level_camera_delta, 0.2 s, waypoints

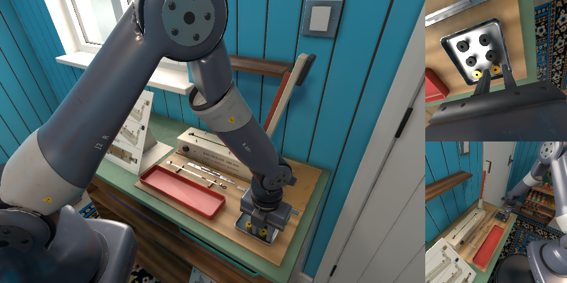R 97 569 371, 0 100 0, 82 0 -57, 28. Base. Camera 600, -3 59 81, 100 6 0

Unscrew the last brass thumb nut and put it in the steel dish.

R500500500500500500506
